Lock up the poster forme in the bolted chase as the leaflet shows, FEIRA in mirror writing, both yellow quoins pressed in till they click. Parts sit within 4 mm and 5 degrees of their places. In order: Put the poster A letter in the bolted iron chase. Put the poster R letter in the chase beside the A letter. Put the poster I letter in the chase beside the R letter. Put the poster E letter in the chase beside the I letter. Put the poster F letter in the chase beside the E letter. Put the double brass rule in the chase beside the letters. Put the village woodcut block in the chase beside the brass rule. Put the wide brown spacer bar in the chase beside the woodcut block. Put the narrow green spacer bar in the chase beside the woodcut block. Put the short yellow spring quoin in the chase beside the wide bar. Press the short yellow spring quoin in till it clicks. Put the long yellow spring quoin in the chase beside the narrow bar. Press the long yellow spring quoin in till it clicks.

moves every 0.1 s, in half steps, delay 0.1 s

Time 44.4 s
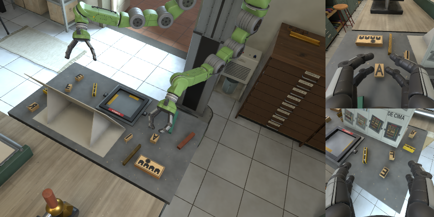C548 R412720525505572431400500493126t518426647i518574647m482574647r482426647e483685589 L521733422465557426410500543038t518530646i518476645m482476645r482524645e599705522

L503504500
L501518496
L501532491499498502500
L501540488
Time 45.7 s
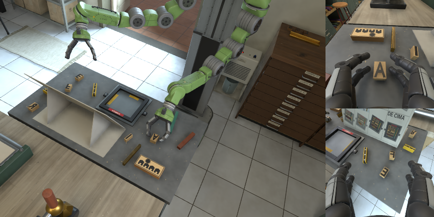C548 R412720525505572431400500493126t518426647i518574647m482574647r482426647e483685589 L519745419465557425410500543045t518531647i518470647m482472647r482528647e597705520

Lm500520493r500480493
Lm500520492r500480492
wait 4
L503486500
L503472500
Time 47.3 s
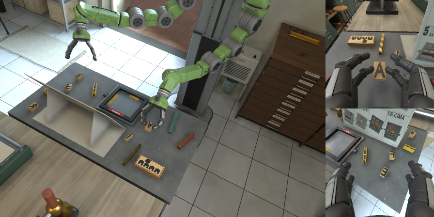C548 R412720525505572431400500493126t518426647i518574647m482574647r482426647e483685589 L510732429466557425410503543045t518531647i518470647m482479646r482521646e592702524

L432494575496502495500
L435496574496502495500
L439496569498502496500
L444496561
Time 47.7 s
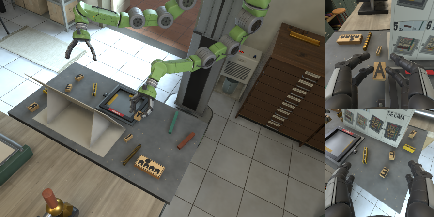C548 R412720525505572431400500493126t518426647i518574647m482574647r482426647e483685589 L495731444468557424411508544045t518531647i518470647m482479646r482521646e583699530

L456498548500500497500
L470496535
L486498520498502499500
hold
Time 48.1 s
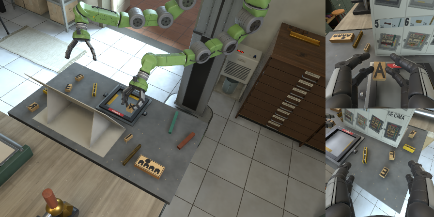C548 R411720525505572431400500493126t518426647i518574647m482574647r482426647e483685589 L485731454469557424411510544045t518531647i518470647m482479646r482521646e576694533

hold
L504496501
hold
hold
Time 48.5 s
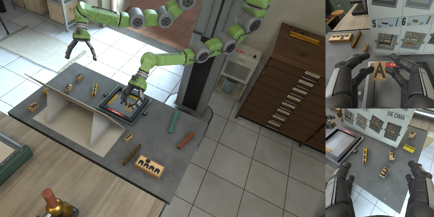C548 R412720525505572431400500493126t518426647i518574647m482574647r482426647e483685589 L484731455468556424411510545045t518531647i518470647m482479646r482521646e576694534

L503514502
L503530502500498500500
L505538503
L503536502
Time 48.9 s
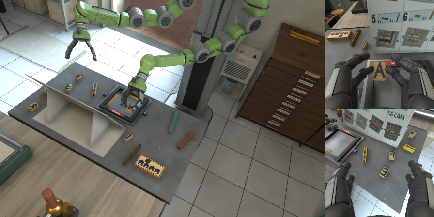C548 R412720525505572431400500493126t518426647i518574647m482574647r482426647e483685589 L484735455469556423411511544045t518531647i518470647m482479646r482521646e575695534

L505532503
L504520501
L506510495
L507506490
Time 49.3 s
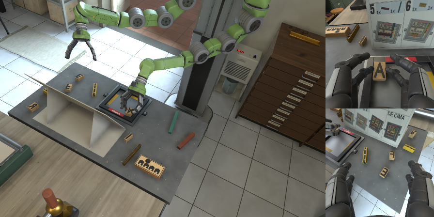C548 R412720525505572431400500493126t518426647i518574647m482574647r482426647e483685589 L485742455469556423411511544045t518531647i518470647m482479646r482521646e575696534

L506502492
hold
L504500501
hold
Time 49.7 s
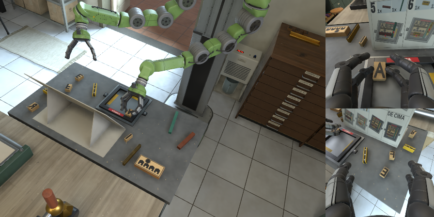C548 R412720525505572431400500493126t518426647i518574647m482574647r482426647e483685589 L485742454469556424411510544045t518531647i518470647m482479646r482521646e575696533

hold
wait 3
L506496499
hold
hold
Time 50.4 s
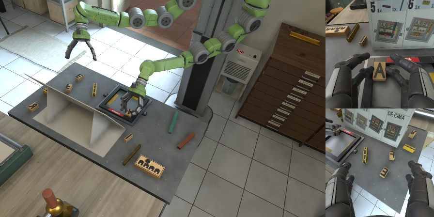C548 R412720525505572431400500493126t518426647i518574647m482574647r482426647e483685589 L485742454469556424411510544045t518531647i518470647m482479646r482521646e575696533

Lm500497499r500503499
Lm500487500r500513500
Lm500487499r500513499
Lm500488500r500513500
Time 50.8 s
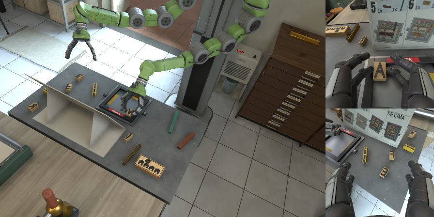C548 R412720525505572431400500493126t518426647i518574647m482574647r482426647e483685589 L485742454469556424411510544045t518531647i518470647m482476645r482525645e575696533

Lm500498501r500502501
Lm500503501r500497501
Lm500504501r500495501
Lr500496501
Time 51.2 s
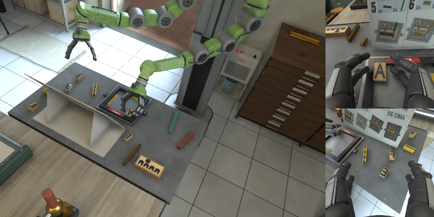C548 R412720525505572431400500493126t518426647i518574647m482574647r482426647e483685589 L485742454469556423411511544045t518531647i518470647m482468646r482533646e575696533

hold
hold
R512504511497496500500t500503500i500497500m500497500r500503500 L503482502t500502500i500497500m500497500r500503500
R523510523493490500500t500508500i500492500m500492500r500508500 L506464502t500506500i500493500m500493500r500507500
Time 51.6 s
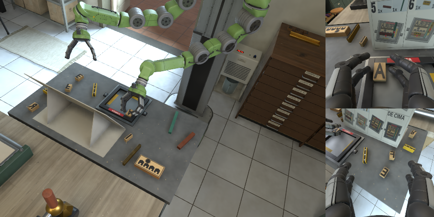C548 R412720525505572431400500493126t518426647i518574647m482574647r482426647e483685589 L485742454469556423411511544045t518531647i518470647m482470646r482530647e575696533

R533518536490484497500t500512500i500488500m500488500r500512500 L523450499502502501500
R539524545487480498500t500510500i500489500m500489500r500511500 L541450495502506501500
R548530554483474496500t500508500i500489500m500489500r500511500 L567456489502508501500
R552534559482472494500t500506500i500489500m500489500r500511500 L590464483503510502500
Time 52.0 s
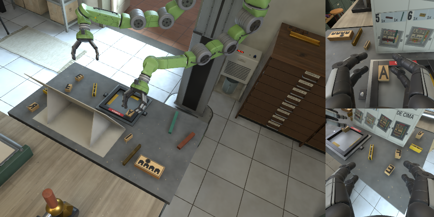C548 R417724532513567427402500482107t518438647i518561647m482561647r482439647e485690593 L489734453467557425412510546057t518536647i518464647m482464646r482536647e580698533

R550534558482472494500t500505500i500489500m500489500r500511500 L613472479503514502500
R545530551485474494500t500506500i500489500m500489500r500511500 L622478476502516501500
R534522542489480495500t500507500i500489500m500489500r500511500 L627484477502516501500
R525516530491486496500t500508500i500489500m500489500r500511500 L627486477503516502500
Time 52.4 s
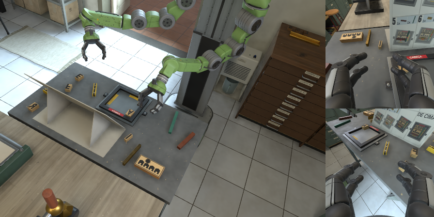C548 R428731543530557423407500464087t518446647i518548647m482548647r482452647e486693600 L510728449459558429417508555057t518537647i518463647m482463646r482536647e599708535

R516508516t500509500i500496500m500496500r500504500 L627486477504516501500
R508502506498496499500t500509500i500495500m500495500r500505500 L628486476504516501500
Rt500509500 L627488477504516501500
Rt500502500i500491499m500491499r500509499 L629490477503516500500
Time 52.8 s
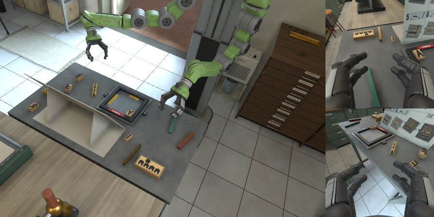C548 R431733547536553423409500458067t518457647i518540647m482540647r482460647e485693602 L536725445450559436424505565057t518537647i518463647m482463646r482536647e617713538

Rt500514497i500475494m500475494r500525494 L630490479503516500500
Rt500504499i500496499m500496499r500504499 L629488481504516501500
Rt500499500i500508501m500508501r500492501 L628490483504516501500e540500496
Rt500495501 L631492485504516501500e536500491
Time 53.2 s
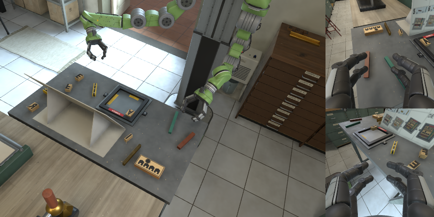C548 R431733547536553423410500457039t518468645i518523644m482523644r482477644e485692602 L562722440443560444432503573058t518537647i518463647m482463646r482536647e629714540

L631490488502516501500e534498487
L628492493502514501500
L617494495503512502500
Ri500501500m500501500 L603496497503512502500
